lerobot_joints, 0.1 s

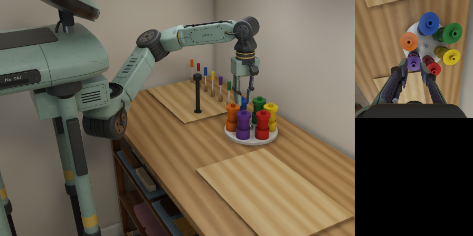R joints -44 113 75 94 -115 -102 -135, 707 -66 165, 0 0 -100, 98 -18 0, 30. Torso joints 610. Base. Camera -42 -1129 747, 37 81 -45, 90 -43 -3
{"j1.pos": -44.3, "j2.pos": 113.4, "j3.pos": 74.8, "j4.pos": 94.1, "j5.pos": -114.9, "j6.pos": -102.2, "j7.pos": -135.3, "grip.pos": 25, "t1.pos": 610.2, "forward.pos": 0.0, "left.pos": 0.0, "turn_left.pos": 0.0}

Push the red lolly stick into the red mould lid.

{"j1.pos": -47.5, "j2.pos": 113.4, "j3.pos": 73.1, "j4.pos": 90.6, "j5.pos": -114.4, "j6.pos": -105.3, "j7.pos": -129.7, "grip.pos": 26, "t1.pos": 610.0, "forward.pos": 0.0, "left.pos": -0.2, "turn_left.pos": 0.0}
